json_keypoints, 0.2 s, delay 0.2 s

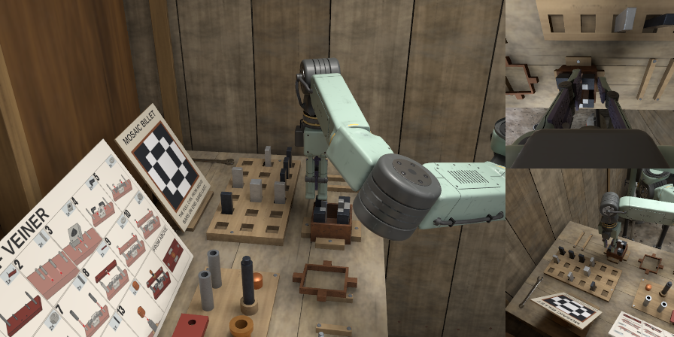R 602 -85 95, 0 2 -100, -1 -100 -2, 28. Base. Camera 541 889 675, 18 -86 -48, -98 -18 -4
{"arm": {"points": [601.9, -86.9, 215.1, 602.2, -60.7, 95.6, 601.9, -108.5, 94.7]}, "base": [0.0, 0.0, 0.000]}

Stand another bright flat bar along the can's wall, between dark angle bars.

{"arm": {"points": [674.9, -126.7, 224.7, 675.2, -103.1, 105.0, 674.9, -147.2, 104.4]}, "base": [0.0, 0.1, 0.000]}
